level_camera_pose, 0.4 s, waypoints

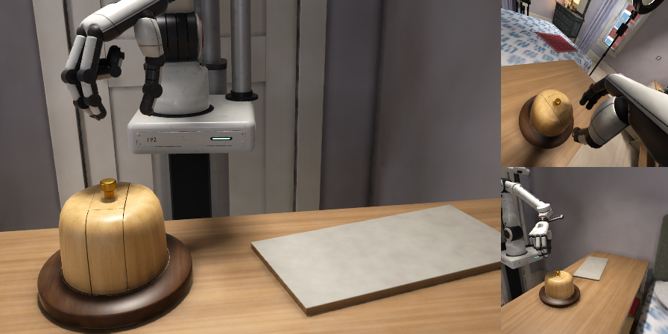R -204 199 847, -1 99 -14, -83 -9 -55, 60, tips 21 26 176, 33 107 178, 9 107 178, -14 57 94, -30 56 85. Camera 449, 0 34 94, 100 1 0
R449550462499599486417491445060t500500500i500500500m500500500r500500500l500500500

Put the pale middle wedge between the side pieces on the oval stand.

done
